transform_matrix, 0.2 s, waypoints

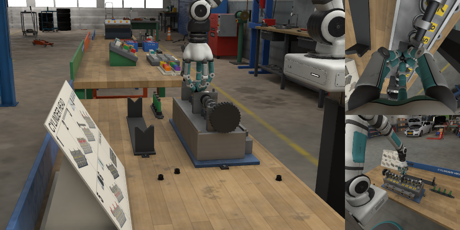R 511 -24 194, 0 0 -100, -79 62 0, 20, tips 0 -18 147, 17 -6 146, 11 15 146, -11 15 146, -17 -6 147. Base. Camera 825 1316 466, -16 -95 -26, -99 17 1
matrix: -0.619 -0.786 -0.003 0.511 -0.786 0.619 0.000 -0.024 0.002 0.002 -1.000 0.194; gripper: 0.020; thumb: 0.000 -0.018 0.147; index: 0.017 -0.006 0.146; middle: 0.011 0.015 0.146; ring: -0.011 0.015 0.146; little: -0.017 -0.006 0.147
base: 0.000 0.000 0.000

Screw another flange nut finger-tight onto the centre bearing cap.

matrix: -0.620 -0.784 -0.003 0.511 -0.784 0.620 0.000 -0.024 0.002 0.003 -1.000 0.192; gripper: 0.018; thumb: 0.000 -0.015 0.147; index: 0.016 -0.005 0.146; middle: 0.010 0.014 0.146; ring: -0.010 0.013 0.146; little: -0.015 -0.005 0.147
